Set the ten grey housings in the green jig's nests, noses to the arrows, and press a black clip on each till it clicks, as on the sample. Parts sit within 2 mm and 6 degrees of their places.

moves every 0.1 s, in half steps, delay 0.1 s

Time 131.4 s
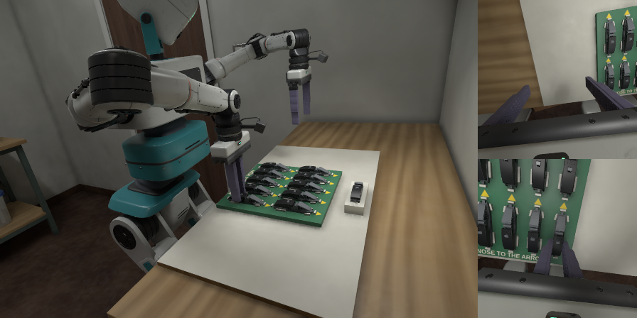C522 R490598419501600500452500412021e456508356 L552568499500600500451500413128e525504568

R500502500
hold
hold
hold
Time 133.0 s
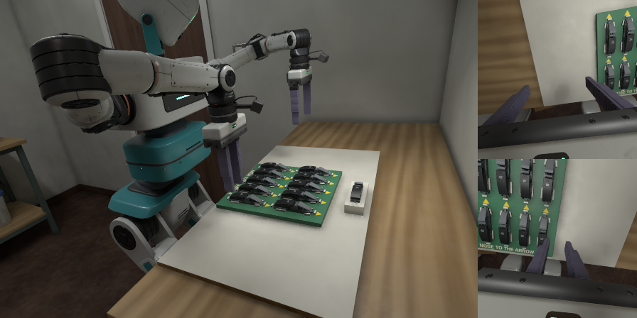C522 R488582405500600500452500412046e443502350 L552568499500600500451500413128e525505568

R485456386498500501540e407506470
R484458388498500501540e419506481
R486464403498500501532e436508487
R488472423
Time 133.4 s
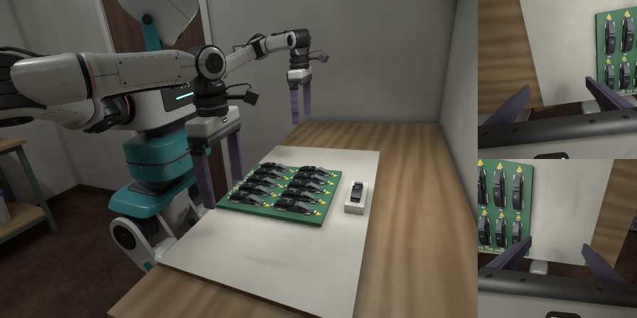C522 R485572381500600501452501412126e422504343 L552568499500600500451500413128e525504569

R495482449
R499490472
R499496487
hold
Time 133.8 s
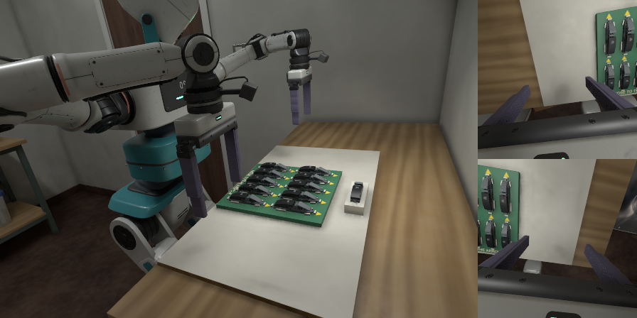C522 R483569371500600500453500412128e414506341 L552569499500600500452500413128e525504569

R500500500
hold
hold
hold
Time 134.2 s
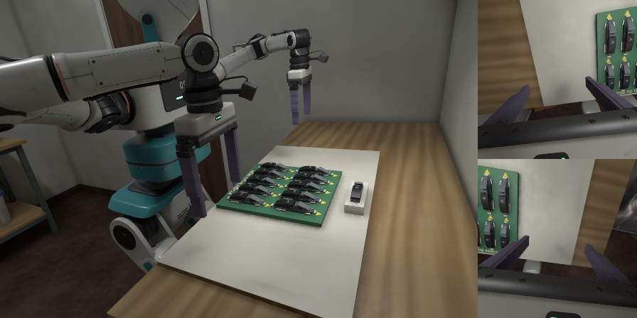C522 R483569371500600500452500412128e414506341 L552569499500600500452500413128e525504568

hold
hold
hold
hold
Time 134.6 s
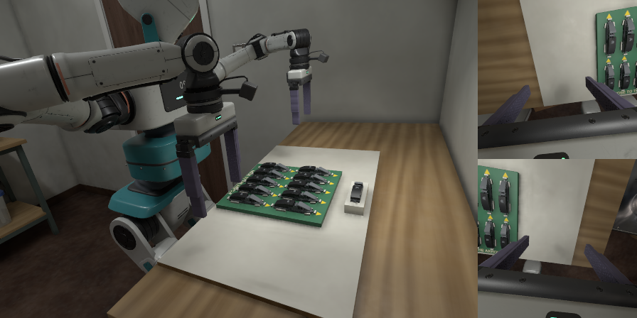C522 R483569371500600500452500412128e414505341 L552569499500600500451500413128e525504568

done
